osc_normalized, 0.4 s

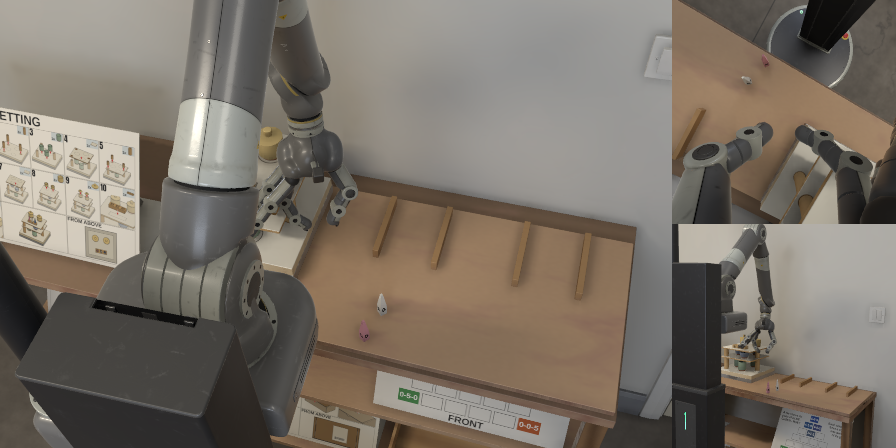R 443 -4 218, -28 -11 -95, -40 92 1, 26, tips 0 -26 175, 30 124 157, 0 24 178, -30 125 157. Camera -404 -336 1302, 60 21 -77, 25 -97 -7

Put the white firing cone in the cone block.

[-0.159, -0.425, -0.327, -0.061, 0.089, 0.310, 0.66, 0.000, 0.000, 0.000, 0.000, 0.000, 0.000, 0.000, 0.000, 0.000, 0.000, 0.000, 0.000]
